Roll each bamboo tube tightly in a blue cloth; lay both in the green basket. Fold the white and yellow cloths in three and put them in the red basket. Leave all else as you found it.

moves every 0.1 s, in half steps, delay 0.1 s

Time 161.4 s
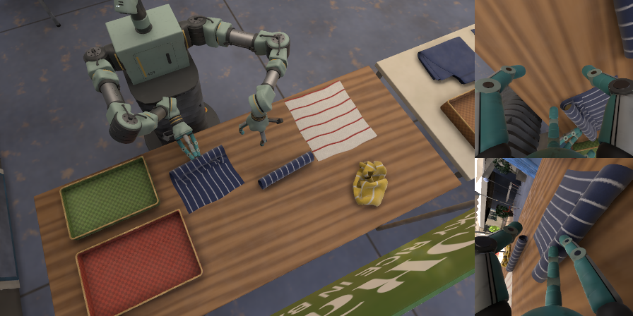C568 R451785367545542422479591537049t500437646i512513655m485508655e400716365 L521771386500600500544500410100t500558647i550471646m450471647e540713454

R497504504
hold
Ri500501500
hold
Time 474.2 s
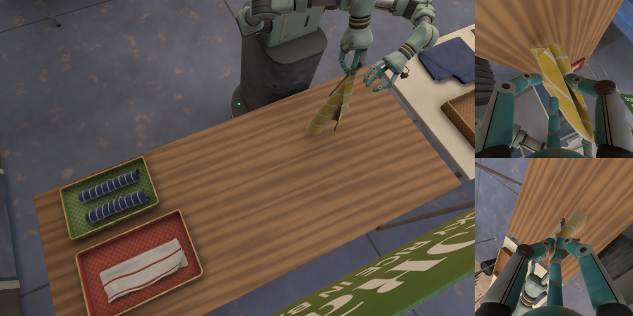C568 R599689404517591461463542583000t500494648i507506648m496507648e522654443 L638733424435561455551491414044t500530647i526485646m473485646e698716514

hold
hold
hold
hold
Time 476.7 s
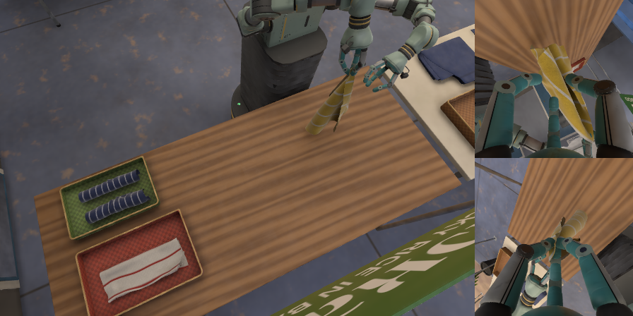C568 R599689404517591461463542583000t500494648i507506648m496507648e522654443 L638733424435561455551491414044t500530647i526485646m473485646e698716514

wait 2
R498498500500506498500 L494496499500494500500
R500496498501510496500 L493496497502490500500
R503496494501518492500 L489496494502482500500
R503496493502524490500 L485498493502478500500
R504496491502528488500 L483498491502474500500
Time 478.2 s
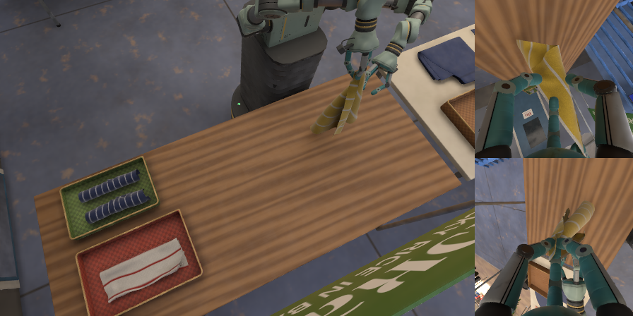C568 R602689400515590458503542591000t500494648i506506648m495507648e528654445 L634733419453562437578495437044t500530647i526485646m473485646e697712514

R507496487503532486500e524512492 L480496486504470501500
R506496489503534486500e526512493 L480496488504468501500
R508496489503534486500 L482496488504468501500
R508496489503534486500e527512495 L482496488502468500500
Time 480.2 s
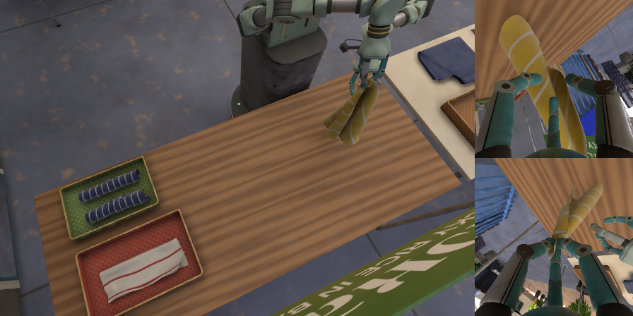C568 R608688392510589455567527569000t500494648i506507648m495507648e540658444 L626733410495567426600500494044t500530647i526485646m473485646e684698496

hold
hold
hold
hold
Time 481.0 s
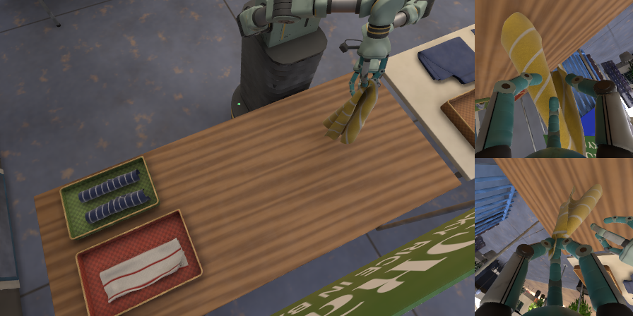C568 R608688392510589455567527569000t500494648i506507648m495507648e540658444 L626733410495567426600500494044t500530647i526485646m473485646e684698496

hold
hold
hold
hold
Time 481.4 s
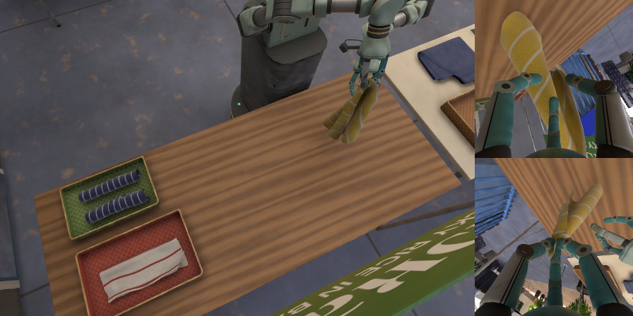C568 R608688392510589455567527569000t500494648i506507648m495507648e540658444 L626733410495567426600500494044t500530647i526485646m473485646e684698496

hold
hold
hold
hold
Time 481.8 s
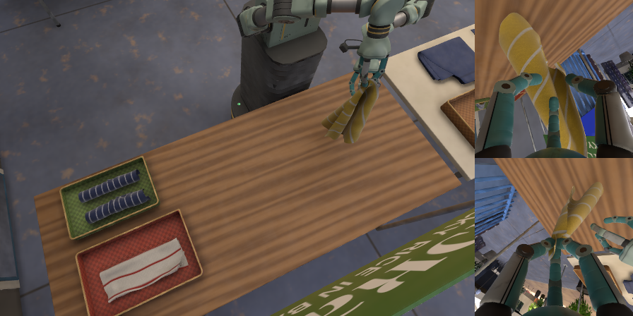C568 R608688392510589455567527569000t500494648i506507648m495507648e540658444 L626733410495567426600500494044t500530647i526485646m473485646e684698496

hold
hold
hold
hold
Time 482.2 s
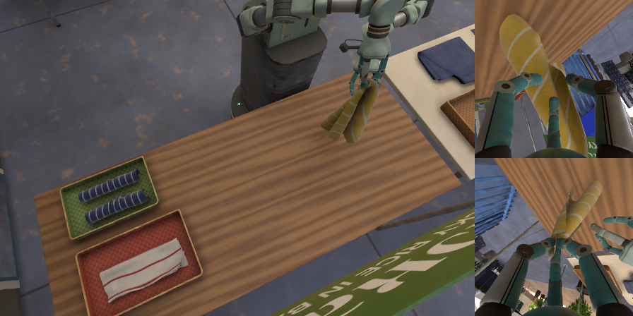C568 R608688392510589455567527569000t500494648i506507648m495507648e540658444 L626733410495567426600500494044t500530647i526485646m473485646e684698496

hold
hold
hold
hold
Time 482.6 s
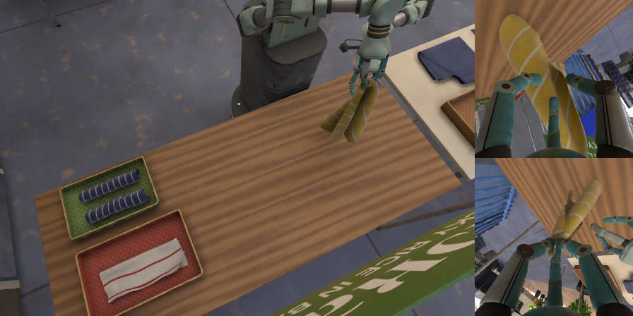C568 R608688392510589455567527569000t500494648i506507648m495507648e540658444 L626733410495567426600500494044t500530647i526485646m473485646e684698496

hold
hold
hold
hold
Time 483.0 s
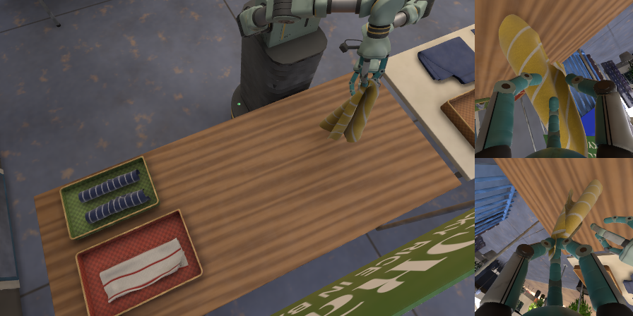C568 R608688392510589455567527569000t500494648i506507648m495507648e540658444 L626733410495567426600500494044t500530647i526485646m473485646e684698496

hold
hold
hold
hold
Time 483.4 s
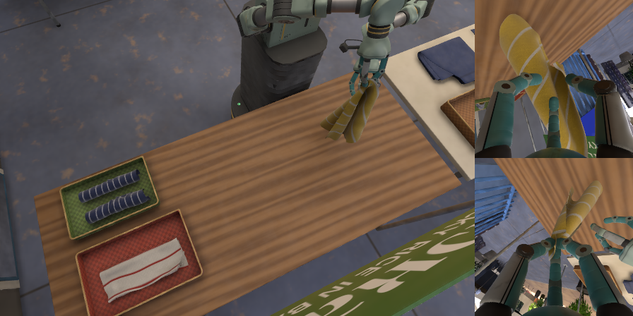C568 R608688392510589455567527569000t500494648i506507648m495507648e540658444 L626733410495567426600500494044t500530647i526485646m473485646e684698496

hold
hold
hold
hold
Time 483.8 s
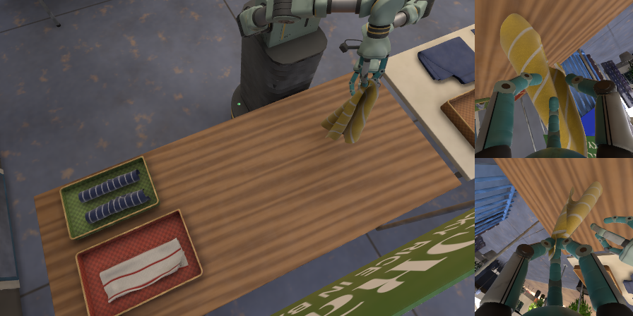C568 R608688392510589455567527569000t500494648i506507648m495507648e540658444 L626733410495567426600500494044t500530647i526485646m473485646e684698496

hold
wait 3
L497500493500498500500
L499502484500496500500
L497504473500494500500
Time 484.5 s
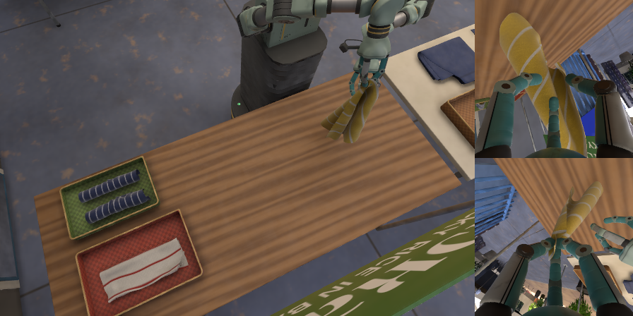C568 R608688392510589455567527569000t500494648i506507648m495507648e540658444 L626733410495567426600500494044t500530647i526485646m473485646e684698496

L499508463500492500500
L498510459500490500500
L498514455500490498500
L498516455500490498500
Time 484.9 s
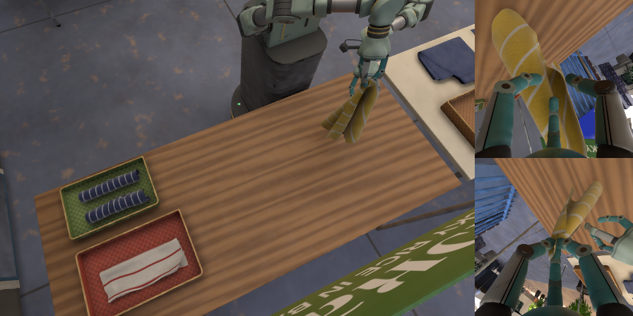C568 R608688392510589455567527569000t500494648i506507648m495507648e540658444 L626735405498567426600500498044t500530647i526485646m473485646e682698492

L498518455500490498500
L500520457
L500524459
L500526459
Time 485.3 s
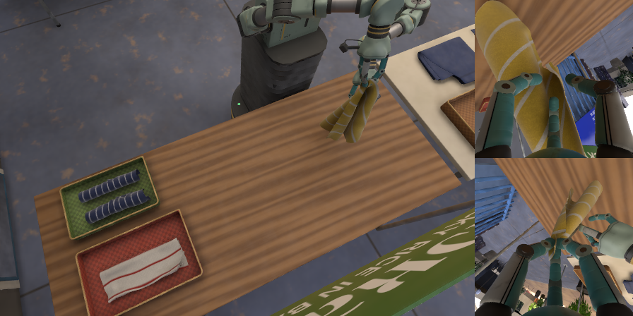C568 R608688392510589455567527569000t500494648i506507648m495507648e540658444 L626738397502567426600500503044t500530647i526485646m473485646e678700487

L499530461
L498532465
L499530471
L500526478
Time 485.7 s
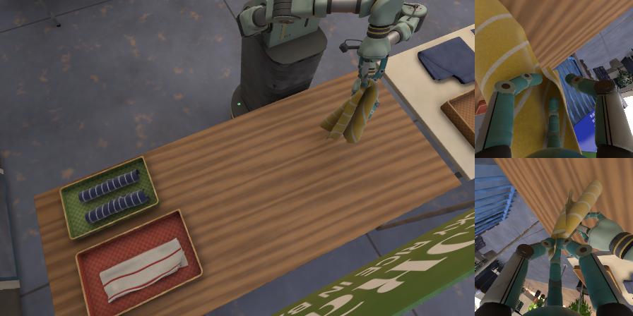C568 R608688392510589455567527569000t500494648i506507648m495507648e540658444 L626743391503567426600500503044t500530647i526485646m473485646e676704483

L499518484
L500510490
hold
hold
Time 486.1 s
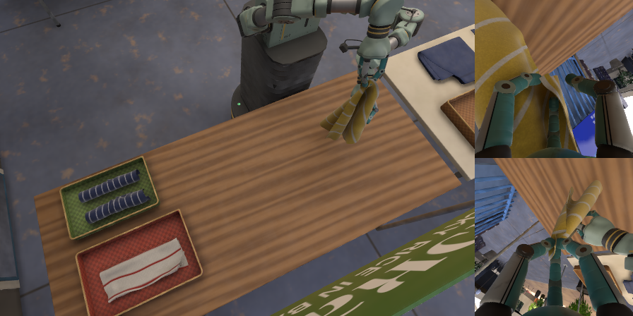C568 R608688392510589455567527569000t500494648i506507648m495507648e540658444 L626746387503567426600500503044t500530647i526485646m473485646e675707481

hold
hold
hold
hold
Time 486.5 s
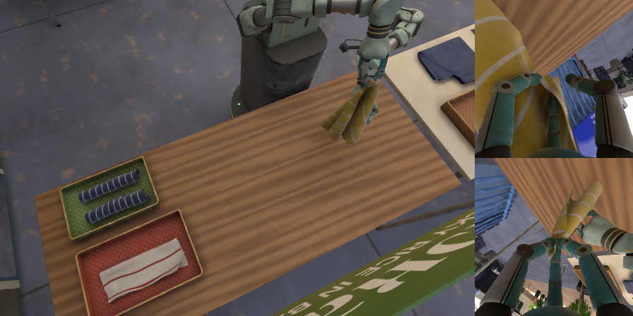C568 R608688392510589455567527569000t500494648i506507648m495507648e540658444 L627747387503567426600500503044t500530647i526485646m473485646e675707481

hold
hold
hold
hold
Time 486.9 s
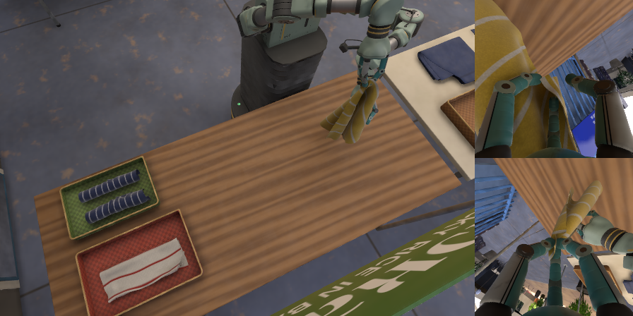C568 R608688392510589455567527569000t500494648i506507648m495507648e540658444 L627747387503567426600500503044t500530647i526485646m473485646e675707481

hold
hold
hold
hold
hold
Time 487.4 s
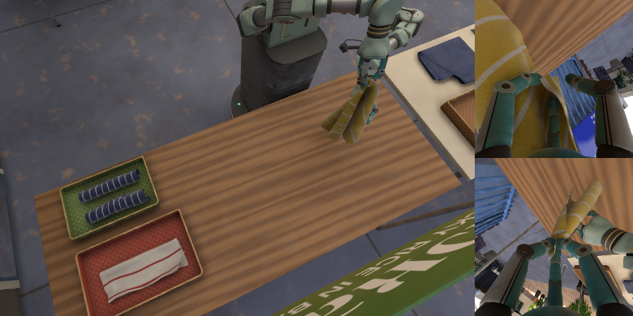C568 R608688392510589455567527569000t500494648i506507648m495507648e540658444 L627747387503567426600500503044t500530647i526485646m473485646e675707481

hold
Lt500497500i498502500m502501500
Lt500495500i496502500m504502500
Lt500495500i496502500
Lt500495500i496502500m504502500
Lt500495500i496502500m504502500
Lt500495500i496502500m503502500
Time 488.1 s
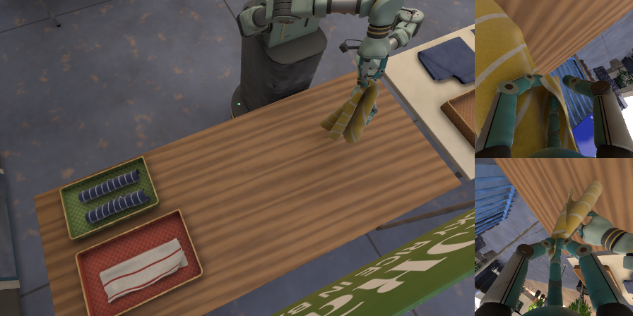C568 R608688392510589455567527569000t500494648i506507648m495507648e540658444 L627747387503567426600500503035t500524647i522487646m477487646e675707481

Lt500495500i496502500m503502500
Lt500495500i496503500m503502500
Lt500495500i496503500m504502500
Lt500495500i496503500m504502500
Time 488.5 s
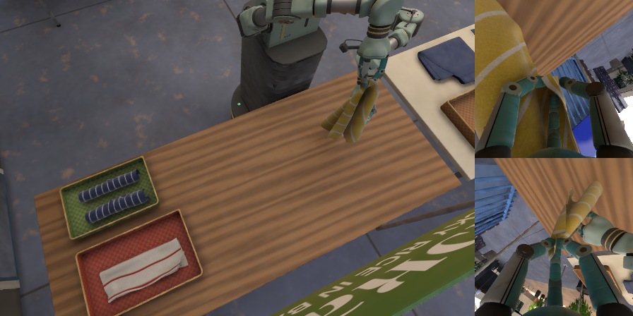C568 R608688392510589455567527569000t500494648i506507648m495507648e540658444 L627747387503567426600500503025t500519647i518489646m480489646e675707481

Lt500495500i496502500m504502500
Lt500495500i496502500m504502500
Lt500495500i496502500m504502500
Lt500495500i496502500m504503500
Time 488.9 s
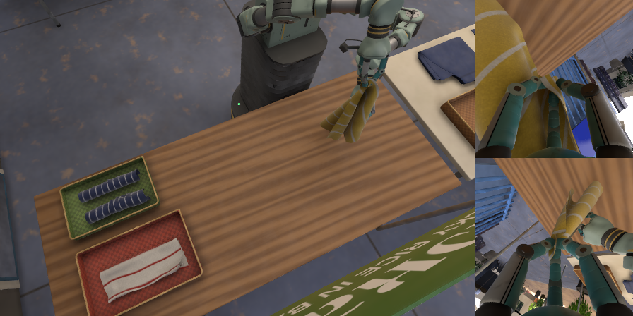C568 R608688392510589455567527569000t500494648i506507648m495507648e540658444 L627747387503567426600500503014t500512647i514492647m485491646e675707481

Lt500495500i495503500m504503500
Lt500495500i495503500m504503500
Lt500494499i495504499m504503500
Lt500498499i494505499m504503500
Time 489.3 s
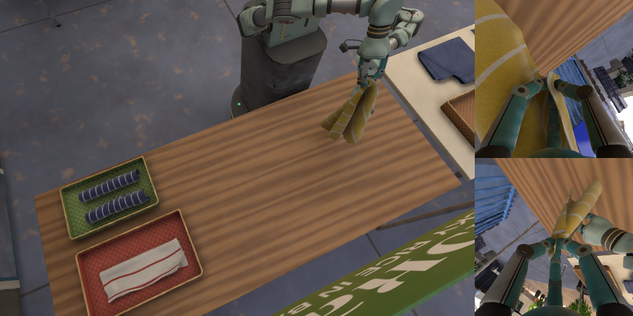C568 R608688392510589455567527569000t500494648i506507648m495507648e540658444 L627747387503567426600500503005t500508648i510493648m490493647e675707481

Li493506498m505504499
Li493506498m506504499
Li496504498m506504499
Lm506504499
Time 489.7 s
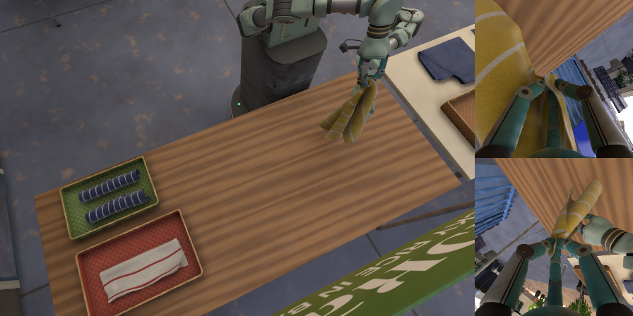C568 R608688392510589455567527569000t500494648i506507648m495507648e540658444 L627747387503567426600500503002t500509648i507494649m493495648e675707481

Lt500495498i495504497m504503498
Lt500489495i486509492m510507493
Lt500482490i479513485m518512486
Lt500478487i473517480m523515481
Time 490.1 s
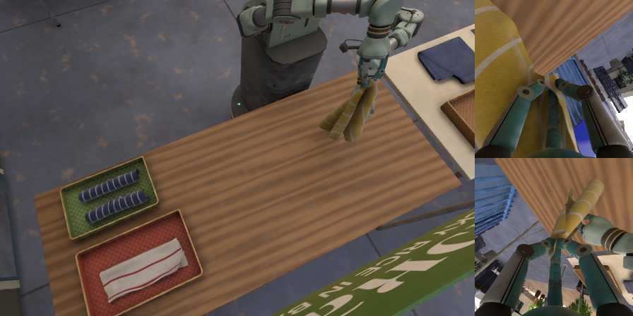C568 R608688392510589455567527569000t500494648i506507648m495507648e540658444 L627747387503567426600500503001t500509649i507495649m495495648e675707481

hold
hold
Li474516480
hold
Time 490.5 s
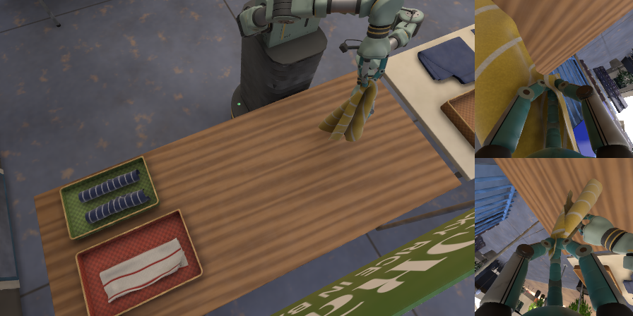C568 R608688392510589455567527569000t500494648i506507648m495507648e540658444 L627747387503567426600500503000t500509648i506495649m496495647e675707481

hold
hold
hold
hold
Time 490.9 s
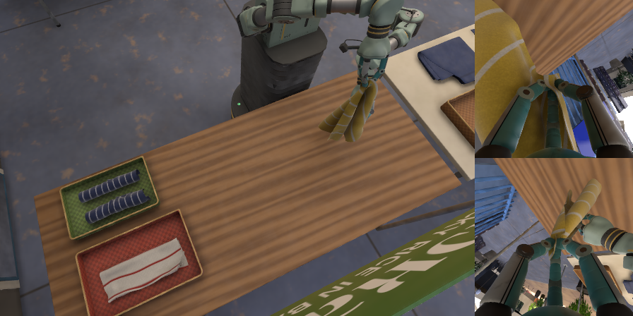C568 R608688392510589455567527569000t500494648i506507648m495507648e540658444 L627747387503567426600500503000t500509648i506495649m496495647e675707481

hold
hold
hold
hold
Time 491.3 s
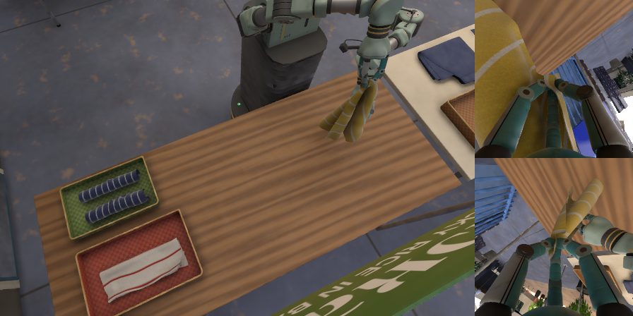C568 R608688392510589455567527569000t500494648i506507648m495507648e540658444 L627747387503567426600500503000t500509648i506495649m496495647e675707481

hold
hold
hold
hold
